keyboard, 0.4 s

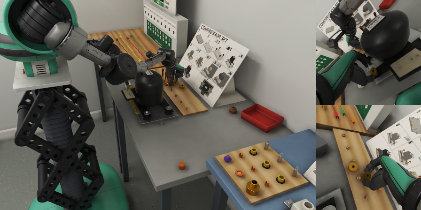R 70 656 1226, 0 100 0, 48 0 88, 25, tips 15 26 124, 24 63 125, 6 68 125, -10 40 66, -21 39 60. L -126 598 1121, 0 100 0, -96 0 -29, 31, tips 16 -24 124, 24 -70 126, 6 -70 125, -10 -40 66, -22 -40 59. Base. Camera 1485, 0 55 84, 100 1 0

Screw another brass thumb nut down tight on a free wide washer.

R> d1 r25 s2 x20 thumb 1 19 -6 index 0 -11 -3 middle -1 -9 -4 ring 0 0 -4 little 1 1 -4 L> d2 w2 z3 thumb -1 3 0 index 0 -2 -1 middle 0 -3 0
